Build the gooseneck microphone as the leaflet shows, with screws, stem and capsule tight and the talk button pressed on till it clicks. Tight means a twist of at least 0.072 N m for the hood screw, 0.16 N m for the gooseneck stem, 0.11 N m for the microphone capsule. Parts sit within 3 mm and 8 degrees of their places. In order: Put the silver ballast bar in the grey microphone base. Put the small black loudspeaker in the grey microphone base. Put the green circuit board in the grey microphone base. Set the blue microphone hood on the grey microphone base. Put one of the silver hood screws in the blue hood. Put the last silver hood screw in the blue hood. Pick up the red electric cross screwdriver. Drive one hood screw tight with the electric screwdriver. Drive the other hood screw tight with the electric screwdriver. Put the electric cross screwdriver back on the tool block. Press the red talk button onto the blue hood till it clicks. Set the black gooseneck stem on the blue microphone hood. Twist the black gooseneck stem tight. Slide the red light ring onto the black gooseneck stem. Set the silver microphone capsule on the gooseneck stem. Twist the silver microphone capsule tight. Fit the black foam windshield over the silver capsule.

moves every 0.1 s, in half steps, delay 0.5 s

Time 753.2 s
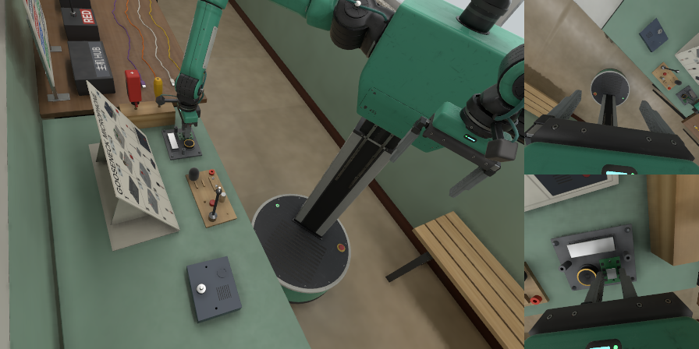C549 R480709459501600500459500591029e497574502 L600588335500600501415500552110e680543289

R531472383
R531476383
R531478383
R531480381e470536411
R531482381e472532403
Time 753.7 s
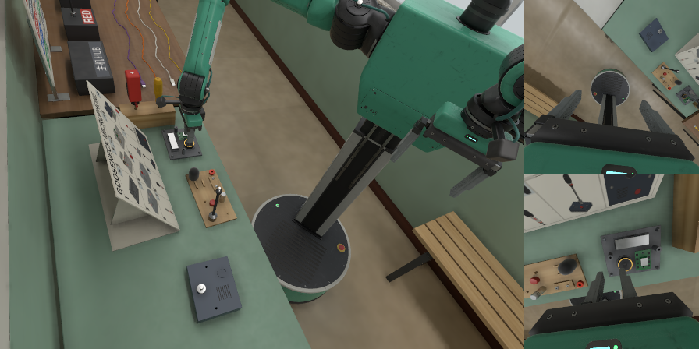C549 R486693433501600500459500591029e494576498 L600588335500600501415500552110e680543289

R529484381498500502500
R531484381
R531484383
R533488381
R531490381
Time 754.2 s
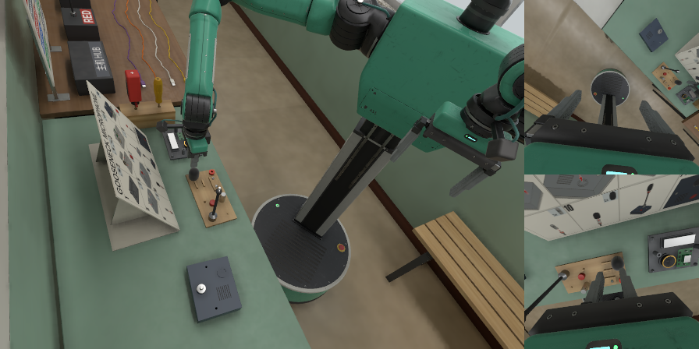C549 R493688404501600500459500591029e488584482 L600588335500600501415500552110e680543289

R531494381e509522380
R531496381e515518380
R531498381
R533504383
R531512383
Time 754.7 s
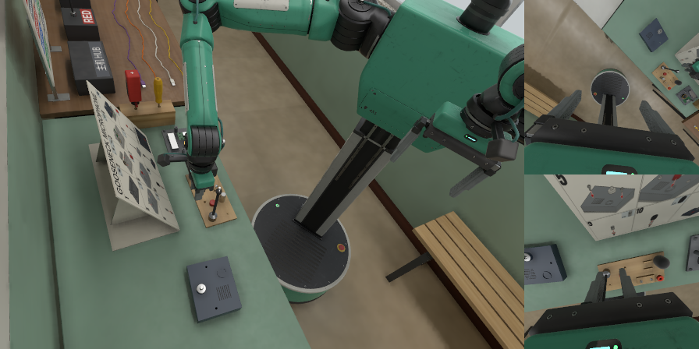C549 R501685368500600500459500591029e484594449 L600588335500600501415500552110e680543289

R528526389
R526546401
R522558418
R513556452
R506542482
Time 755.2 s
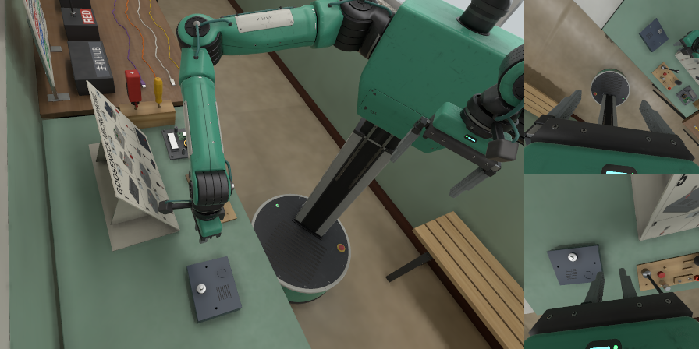C549 R508686336500600500459500591029e491599418 L600588335500600501415500552110e680543289

R500522498
hold
hold
hold
hold
